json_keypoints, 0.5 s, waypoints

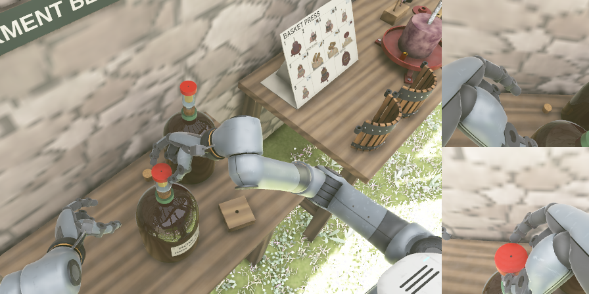R 560 138 393, -5 58 -81, 100 -2 -7, 24, tips 12 24 122, 27 83 124, 6 45 64, -14 43 57. L 565 298 337, 17 -71 -69, -93 -35 14, 41, tips 16 -7 124, 27 -85 125, 6 -44 75, -13 -40 67. Camera 159 298 1104, 45 -35 -82, -55 -83 5
{"right": {"points": [565.8, 67.9, 490.1, 538.5, 138.3, 394.3, 582.0, 137.4, 391.2], "thumb": [12.2, 24.2, 121.6], "index": [26.9, 83.3, 123.6], "middle": [5.6, 45.2, 63.6], "ring": [-13.6, 43.1, 56.6]}, "left": {"points": [544.8, 382.4, 420.1, 536.7, 287.0, 341.5, 592.9, 308.5, 333.2], "thumb": [16.5, -7.3, 123.5], "index": [27.0, -85.2, 125.0], "middle": [5.6, -43.8, 74.8], "ring": [-13.1, -40.2, 66.7]}}

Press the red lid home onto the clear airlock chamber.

{"right": {"points": [574.9, 35.3, 519.0, 535.9, 106.0, 424.0, 603.1, 104.5, 419.2], "thumb": [15.8, 4.0, 122.6], "index": [27.8, 91.1, 125.1], "middle": [5.6, 43.9, 74.3], "ring": [-13.4, 40.9, 65.6]}, "left": {"points": [544.9, 382.3, 419.9, 537.0, 287.1, 341.3, 592.9, 308.4, 333.0], "thumb": [16.6, -7.2, 123.5], "index": [26.6, -85.5, 125.0], "middle": [5.6, -43.8, 74.9], "ring": [-13.1, -40.2, 66.8]}}
